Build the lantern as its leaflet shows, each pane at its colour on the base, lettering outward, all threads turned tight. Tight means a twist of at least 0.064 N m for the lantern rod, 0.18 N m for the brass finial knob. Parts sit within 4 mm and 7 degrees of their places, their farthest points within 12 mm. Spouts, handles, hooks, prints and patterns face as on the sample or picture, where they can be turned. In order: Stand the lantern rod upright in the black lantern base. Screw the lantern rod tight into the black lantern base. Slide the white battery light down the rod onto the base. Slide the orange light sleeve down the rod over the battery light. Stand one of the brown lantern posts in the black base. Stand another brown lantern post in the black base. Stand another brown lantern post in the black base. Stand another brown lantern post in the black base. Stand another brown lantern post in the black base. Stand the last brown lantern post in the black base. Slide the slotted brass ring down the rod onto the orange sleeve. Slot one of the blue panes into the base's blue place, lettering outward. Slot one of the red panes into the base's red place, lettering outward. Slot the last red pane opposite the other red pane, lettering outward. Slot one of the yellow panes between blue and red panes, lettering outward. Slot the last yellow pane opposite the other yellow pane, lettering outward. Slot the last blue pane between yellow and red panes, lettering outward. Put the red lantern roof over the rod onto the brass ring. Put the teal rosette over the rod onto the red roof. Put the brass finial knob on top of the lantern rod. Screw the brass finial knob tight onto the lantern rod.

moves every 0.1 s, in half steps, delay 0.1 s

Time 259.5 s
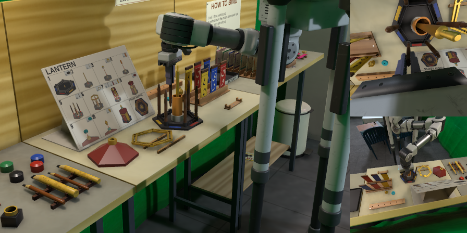C522 R493634672499600500453500412011e498563582

R500524500
R500522500
R500520500
R500518500
R500512500
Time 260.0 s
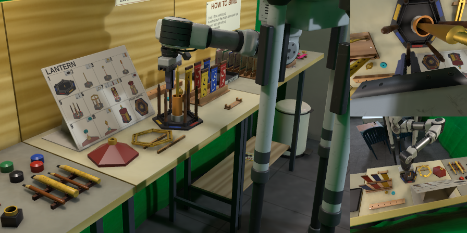C522 R492639672499600500453500412011e498566582

hold
R500502500
hold
hold
hold
R500502500500500500515
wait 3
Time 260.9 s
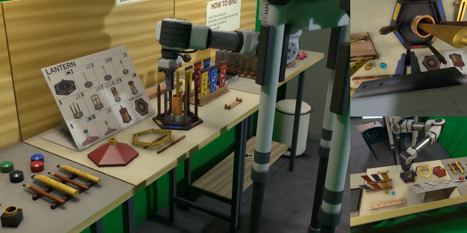C522 R493640672499600500453500411011e497567582

hold
hold
hold
hold
hold
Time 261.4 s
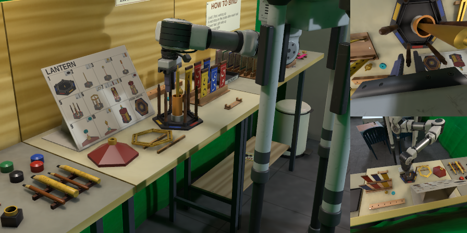C522 R493641672499600500453500412026e497567582

hold
hold
hold
hold
hold
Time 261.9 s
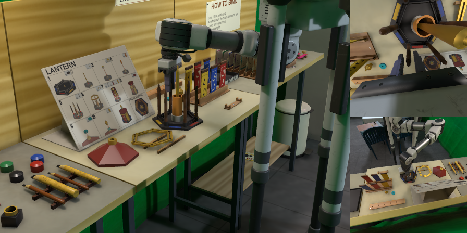C522 R493641672499600500453500412026e497567582

hold
hold
R500484500
R500468500e505480496
R500452500e508470497
